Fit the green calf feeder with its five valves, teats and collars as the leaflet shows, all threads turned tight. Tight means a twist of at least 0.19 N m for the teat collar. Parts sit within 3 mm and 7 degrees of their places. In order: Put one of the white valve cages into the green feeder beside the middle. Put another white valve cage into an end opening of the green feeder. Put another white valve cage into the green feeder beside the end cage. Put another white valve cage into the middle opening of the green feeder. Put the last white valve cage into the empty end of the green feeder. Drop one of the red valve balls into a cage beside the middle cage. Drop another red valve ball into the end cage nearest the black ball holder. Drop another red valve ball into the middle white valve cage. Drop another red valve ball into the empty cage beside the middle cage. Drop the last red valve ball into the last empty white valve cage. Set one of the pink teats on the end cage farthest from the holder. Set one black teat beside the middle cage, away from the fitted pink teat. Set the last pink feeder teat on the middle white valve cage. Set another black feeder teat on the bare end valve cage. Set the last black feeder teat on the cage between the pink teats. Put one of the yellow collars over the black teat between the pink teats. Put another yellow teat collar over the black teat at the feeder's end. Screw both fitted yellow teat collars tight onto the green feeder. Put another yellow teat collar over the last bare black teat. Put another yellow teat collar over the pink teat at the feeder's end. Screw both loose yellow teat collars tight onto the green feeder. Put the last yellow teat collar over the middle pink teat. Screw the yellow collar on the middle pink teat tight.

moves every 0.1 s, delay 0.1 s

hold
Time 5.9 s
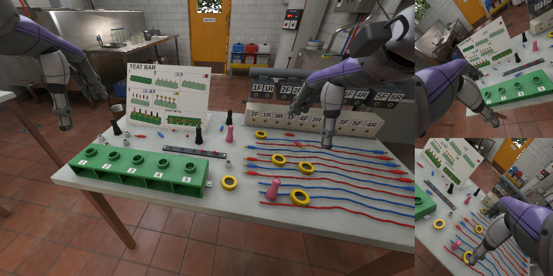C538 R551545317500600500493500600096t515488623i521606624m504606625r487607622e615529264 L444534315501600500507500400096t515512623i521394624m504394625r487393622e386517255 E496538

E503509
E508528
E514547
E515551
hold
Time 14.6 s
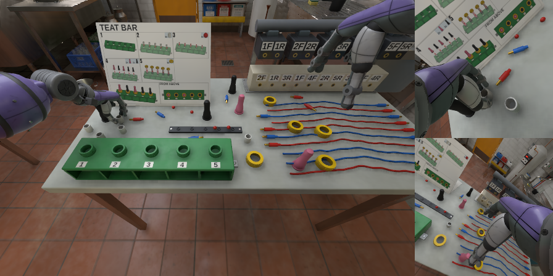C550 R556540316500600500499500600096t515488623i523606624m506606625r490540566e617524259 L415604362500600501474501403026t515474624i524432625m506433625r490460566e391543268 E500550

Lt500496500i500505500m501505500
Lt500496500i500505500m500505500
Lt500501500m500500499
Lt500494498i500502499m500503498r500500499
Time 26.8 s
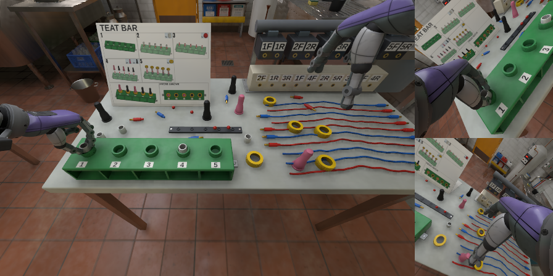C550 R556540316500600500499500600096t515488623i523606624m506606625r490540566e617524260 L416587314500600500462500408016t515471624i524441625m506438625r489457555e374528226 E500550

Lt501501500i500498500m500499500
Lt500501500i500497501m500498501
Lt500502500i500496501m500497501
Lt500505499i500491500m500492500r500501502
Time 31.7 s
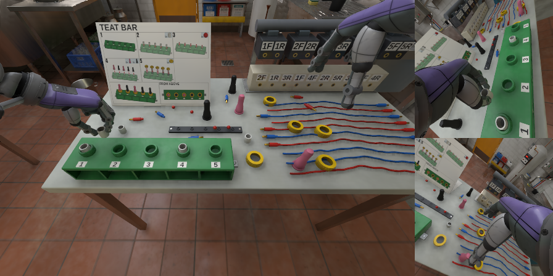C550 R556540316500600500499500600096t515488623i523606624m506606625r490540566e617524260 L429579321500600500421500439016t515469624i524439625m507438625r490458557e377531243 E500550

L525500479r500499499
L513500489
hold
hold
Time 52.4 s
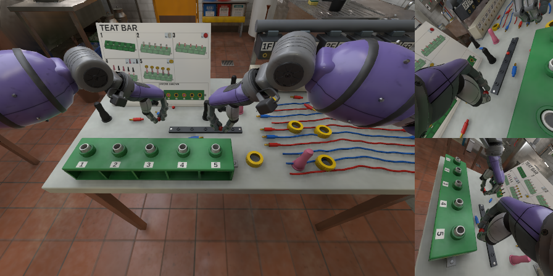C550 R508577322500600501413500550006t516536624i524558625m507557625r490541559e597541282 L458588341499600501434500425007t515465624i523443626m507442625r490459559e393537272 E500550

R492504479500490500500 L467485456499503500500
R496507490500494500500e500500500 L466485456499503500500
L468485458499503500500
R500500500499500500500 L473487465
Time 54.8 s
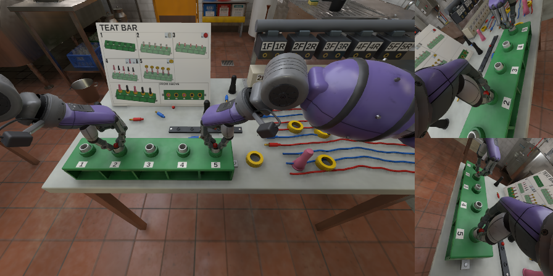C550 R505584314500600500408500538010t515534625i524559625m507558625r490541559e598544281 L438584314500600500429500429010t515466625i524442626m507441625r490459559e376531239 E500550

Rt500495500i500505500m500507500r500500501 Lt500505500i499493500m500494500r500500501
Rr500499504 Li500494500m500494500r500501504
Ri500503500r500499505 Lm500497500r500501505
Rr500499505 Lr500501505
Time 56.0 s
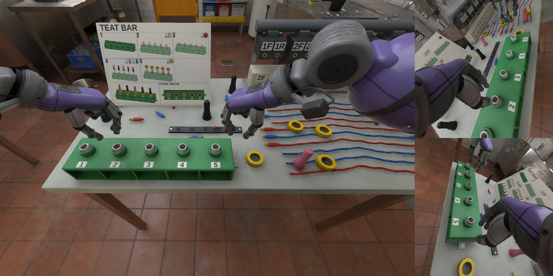C550 R521572315500600500412500547022t515528625i524565625m507565625r490540566e607538273 L438572314500600500428500431022t515472625i524435626m507435625r490460566e376530239 E500550

R546481501500507500500e524484467
R546481501500507500500 Le499496500
R544482501500506499500
R536486501500505499500
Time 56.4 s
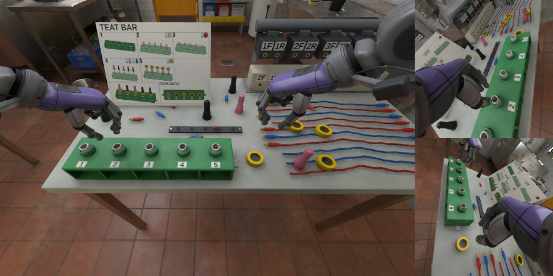C550 R540564315500600501417499555022t515528625i524565625m507565625r490540566e617532260 L438572314500600500428500431022t515472625i524435626m507435625r490460566e376529239 E500550

R526490500499504500500
R514494500 L500500500
hold
R501500501
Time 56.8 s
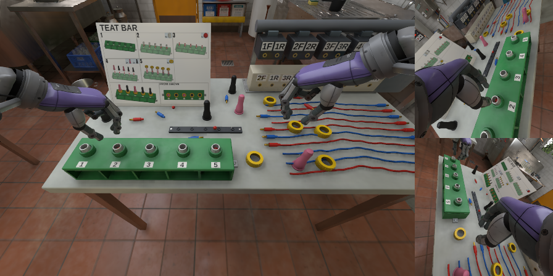C550 R549560315500600500419500559022t515528625i524565625m507565625r490540566e621530252 L438573314500600500428500431022t515472625i524435626m507435625r490460566e376529239 E500550

hold
hold
Lt500504501i500494501m499503498
Lt500517502i498481502m498515486
Lt500530500i496470500m499522467
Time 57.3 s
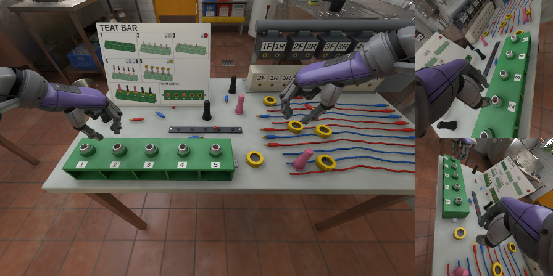C550 R550560315500600500419500559022t515528625i524565625m507565625r490540566e621530252 L438573314500600500428500431023t515472625i524433626m506436624r490460566e376529239 E500550

Lt501532498i493469497m501517461
Lt500524496i494479496m501506470
Li496491497
Lm500500495
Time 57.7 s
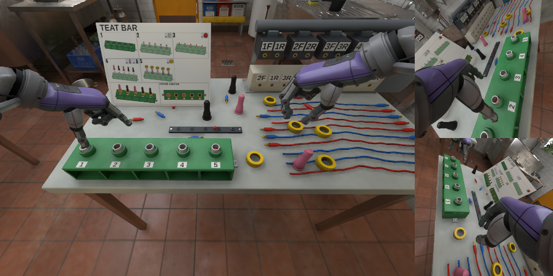C550 R550560315500600500419500559022t515528625i524565625m507565625r490540566e621530252 L438573314500600500428500431065t515507624i517397625m506458582r490460566e376529239 E500550

Lm500499496
hold
L502500500500501500500t500492502i499509502
L512502504500504500500t500486502i499514502
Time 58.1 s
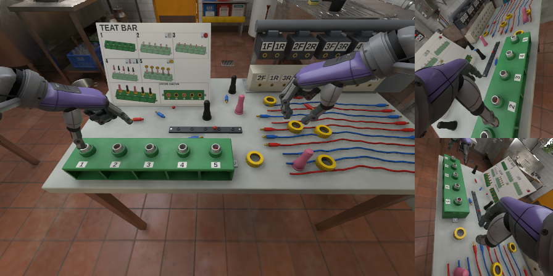C550 R550560315500600500419500559022t515528625i524565625m507565625r490540566e621530252 L438573314500600500428500431071t515512623i516395624m506457575r490460566e376529239 E500550

L525505508500507500500t501484501i500516501
L538508512500511500500t500488500i500512500
L548510514500514500500t500490500i500511500
R500500500 L552512516497515500500t500488500i500512500
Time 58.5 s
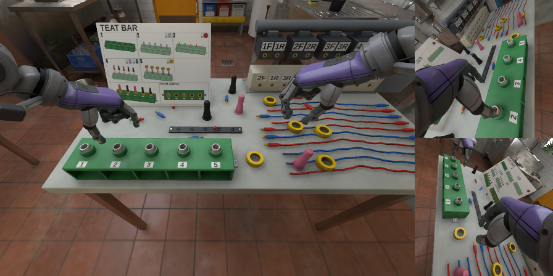C550 R550560315500600500419500559022t515528625i524565625m507565625r490540566e621530252 L447574317500600500422500438045t515495624i515413625m506457575r490460566e379530248 E500550

L553513517494515499500t500488500i500511500e532508554
L553513517491515499500t500490500i500512500e537507553
L552513516491515499500t500491500i500506500e541507549
L553514516491515498500t500491500i500506500
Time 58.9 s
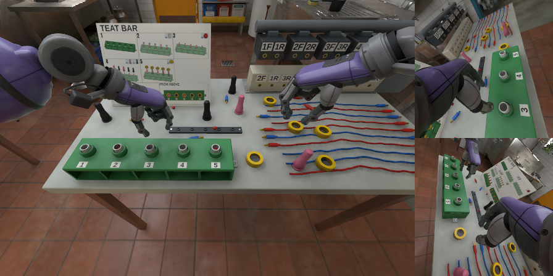C550 R550560315500600500419500559022t515528625i524565625m507565625r490540566e621530252 L468580324500600492410497456025t515482625i515427626m506457575r490460566e391534270 E500550

L553513517492515497500t500499499i500505499m500500499
L552515516492515497500t501497499i501509499m500500497r500500497
L552517516491515497500t500501500i500501500m500499500r500500501
L549520516492514497500t500496500i500502500m500499500r500500499
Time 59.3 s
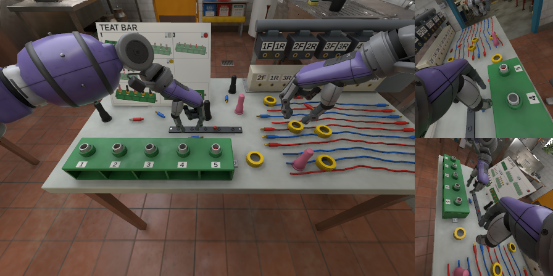C550 R550560315500600500419500559022t515528625i524565625m507565625r490540566e621530252 L490585330500598479403495477015t515476624i516435625m506457573r490460565e412539288 E500550

L546523515492513496500t500500501i499498500m500500502r500500501
L534525512492510496500t500499500i500501500m500500501
L520523507492507497500t500499500i500499500r500500501
L509516503495504498500
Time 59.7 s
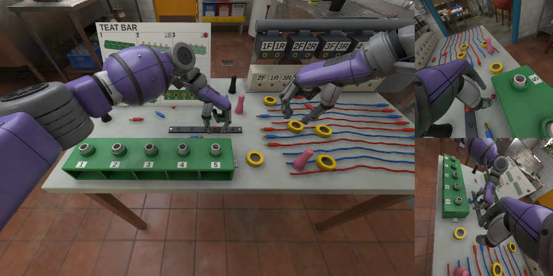C550 R550560315500600500419500559022t515528625i524565625m507565625r490540566e621530252 L508594335500594467400499496013t515474625i515435625m506457574r490460565e438545296 E500550

hold
hold
hold
L500507498e497499500
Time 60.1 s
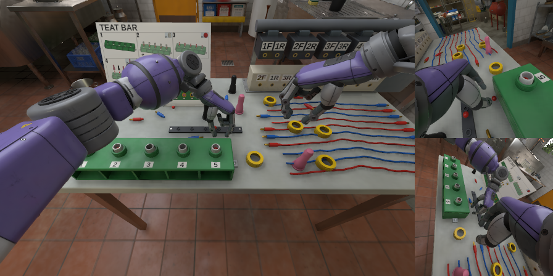C550 R550560315500600500419500559022t515528625i524565625m507565625r490540566e621530252 L510598336501593462400501500013t515473624i516434625m506456574r490460566e446548297 E500550

L500513495500500501500e496503498
L499517493
L499516493501499501500
L499515493
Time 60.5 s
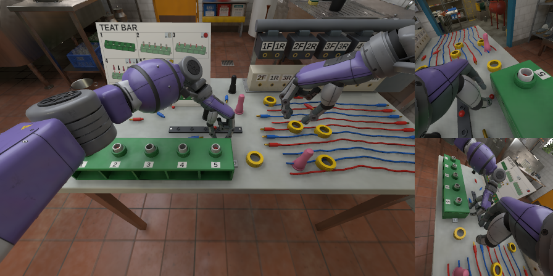C550 R550560315500600500419500559022t515528625i524565625m507565625r490540566e621530252 L510602334500593462400500500013t515473624i516434625m506456574r490460566e445549297 E500550

L500511495
L500507497
hold
L500500500
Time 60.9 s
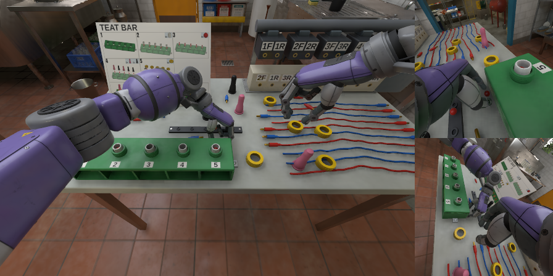C550 R550560315500600500419500559022t515528625i524565625m507565625r490540566e621530252 L510607332500593463400499499013t515473624i516434625m506456574r490460566e443552295 E500550

hold
Lt500497500i500502500
Lt500495500i500504500
hold
Lt500496500i500504500
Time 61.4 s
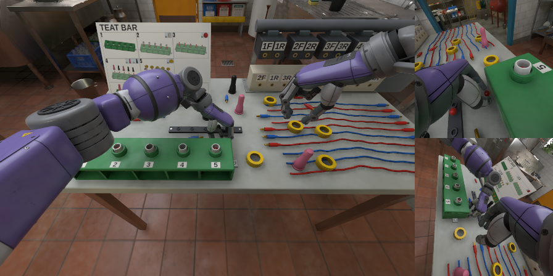C550 R550560315500600500419500559022t515528625i524565625m507565625r490540566e621530252 L510607332500593463400499499008t515469624i516437625m506456574r490460566e443552295 E500550

Lt500496500i500504500
Lt499496500i500504500
Lt499496500i500505500
Lt500497499i500503499
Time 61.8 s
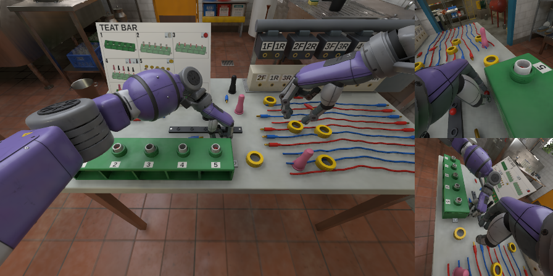C550 R550560315500600500419500559022t515528625i524565625m507565625r490540566e621530252 L510607332500593463400499499003t515466625i516440626m506456574r490460566e443552295 E500550

Lt501496498i501504498m500500497r500500498
Lt501494498i501505498r500500497
Li501506499m500500497r500500497
Lm500500497r500500497
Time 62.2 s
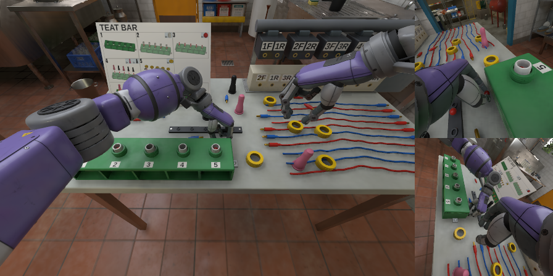C550 R550560315500600500419500559022t515528625i524565625m507565625r490540566e621530252 L510607332500593463400499499002t515465624i516441625m506456572r490460564e443552295 E500550

L500499501
L500494504501500500500
L500489508503500500500
L500484509506500500500
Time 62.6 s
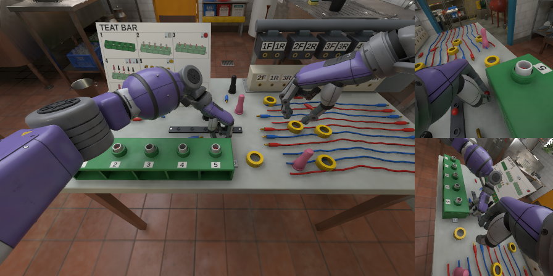C550 R550560315500600500419500559022t515528625i524565625m507565625r490540566e621530252 L510605333500593464400499499002t515465624i516441626m506456569r490460561e443551296 E500550

L500482508509500500500
L500480506512500500500
L500480504514500500500e480486500
L500479503515500500500e479485499
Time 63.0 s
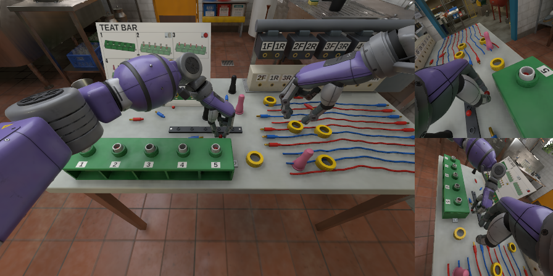C550 R550560315500600500419500559022t515528625i524565625m507565625r490540566e621530252 L510598337499597478400499499002t515465624i516441626m506456569r490460561e439547296 E500550

L499480502515500499500e478484498
L500483502513500499500e483488498
L500488501510500500500
L500493501505500500500
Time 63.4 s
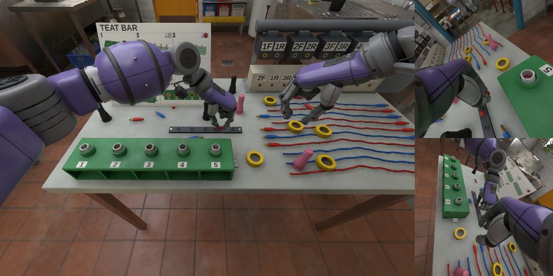C550 R550560315500600500419500559022t515528625i524565625m507565625r490540566e621530252 L510591339500600497400500499002t515465624i516441626m506456569r490460561e431541296 E500550

hold
L500500500
hold
L499500499
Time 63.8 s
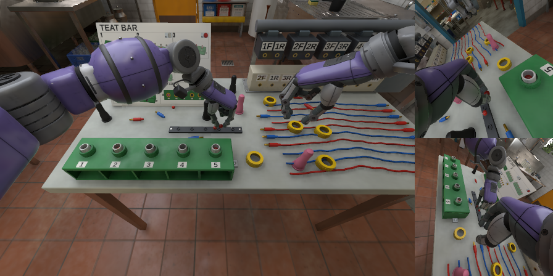C550 R550560315500600500419500559022t515528625i524565625m507565625r490540566e621530252 L510590339500600500400500499002t515465624i516441626m506456569r490460561e429540295 E500550

L489495494500498500500
L476491489500495500500
L463486483500492500500
L456483479499490500500
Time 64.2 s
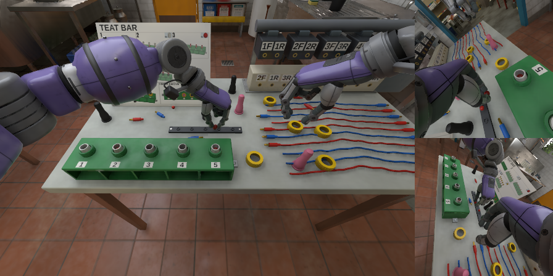C550 R550560315500600500419500559022t515528625i524565625m507565625r490540566e621530252 L504587336500600500400500494002t515465624i516441626m506456569r490460561e423540293 E500550

L453481477499490500500e451487473
L451482477499490500500e451486468
L451483476499490500500
L450484476499489500500
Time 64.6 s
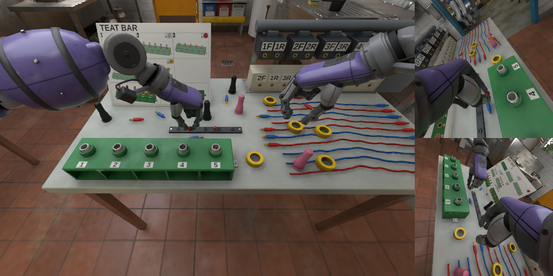C550 R550560315500600500419500559022t515528625i524565625m507565625r490540566e621530252 L485580326500600500402500480002t515465624i516441626m506456569r490460561e403535282 E500550

L451487476500490500500
L453492478500490500500
L463502482499492500500
L475509488499494500500
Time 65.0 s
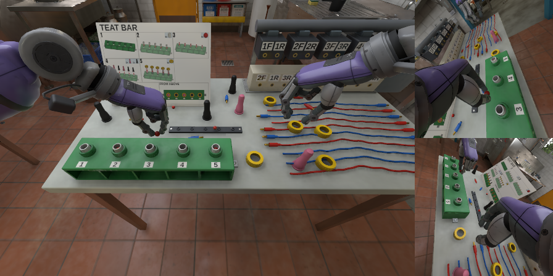C550 R550560315500600500419500559022t515528625i524565625m507565625r490540566e621530252 L465575316500600501406501466002t515465624i516441626m506456569r490460561e387532265 E500550

L488509494
L496504498499499501500
hold
hold
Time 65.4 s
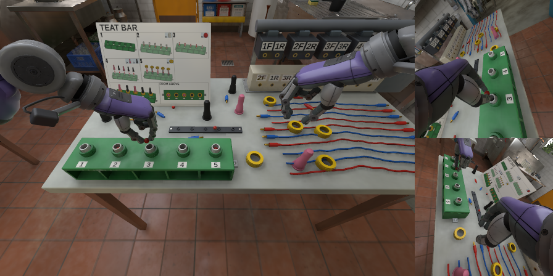C550 R550560315500600500419500559022t515528625i524565625m507565625r490540566e621530252 L460578314500600500407500462002t515465624i516441626m506456569r490460561e383533258 E500550

L499508502
L499515504501500500500e500502500
L499517503e500502500
L500513501
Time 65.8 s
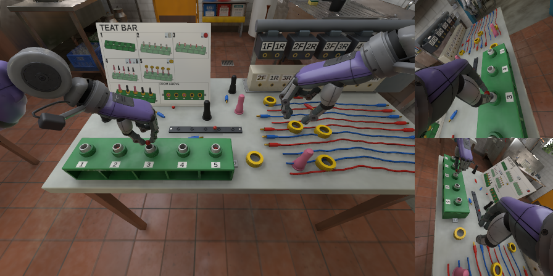C550 R550560315500600500419500559022t515528625i524565625m507565625r490540566e621530252 L460582315500600500407500462002t515465624i516441626m506456569r490460561e383533258 E500550

hold
L500502500
hold
hold
R491505507500501499500 Lt501497499i500503499
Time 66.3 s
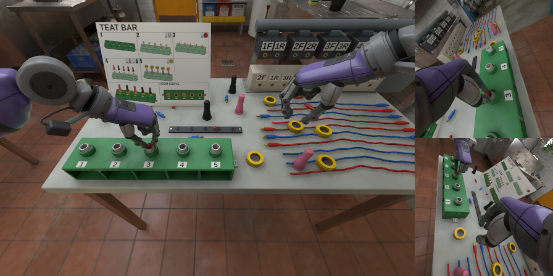C550 R550560315500600500419500559022t515528625i524565625m507565625r490540566e621530252 L460584315500600500407500462002t515465624i516441626m506456569r490460561e383534258 E500550

R482511515500503499500 Lt500499500i500501500
R472517523500505500500 Lt500501500i500499500
R467520527500506500500 Lt500502500i500498500
R464521530500507500500 Lt500502500i500498500
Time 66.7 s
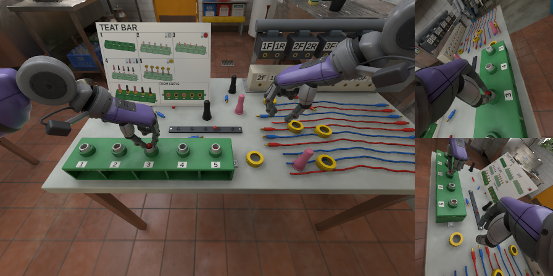C550 R541565322500600500422501563022t515528625i524565625m507565625r490540566e617532260 L460584315500600500407500462004t515467625i516440626m506456569r490460561e383534258 E500550

R463521531501507500500 Lt500503500i500497500
R463522531501507500500 Lt500504500i499494500m500500502r500500502
R462523530501507500500 Lr500500503
R463525530501507500500e466511530 Li499497500m500500502r500500504
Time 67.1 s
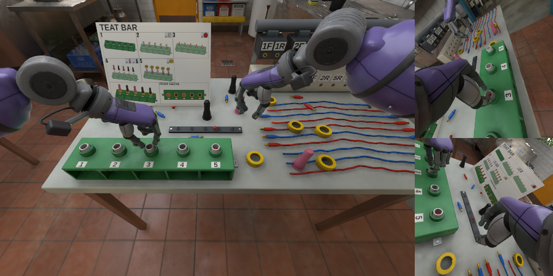C550 R526574335501600499429501570022t515528625i524565625m507565625r490540566e606537275 L460584315500600500407500462010t515471624i515436626m506456570r490460562e383534258 E500550

R464526529501507500500e467509526 L500498500500499499500m500500502
R466528529501507500500 L496490499500496499500i500500499m500500502
R469530525501506500500 L489480498500492500500m500500502
R478528518501505500500 L477473497500488500500
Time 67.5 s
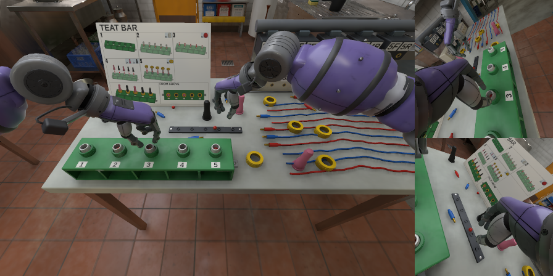C550 R512585346501600500435501576022t515528625i524565625m507565625r490540566e591542286 L459582315500600500409500459011t515472624i515435625m506456573r490460566e383533257 E500550

R487524511501504501500 L466471495500485500500
R495514505 L459471494500484500500
R499506501500501500500 L456473493500483500500
L456475493500483500500
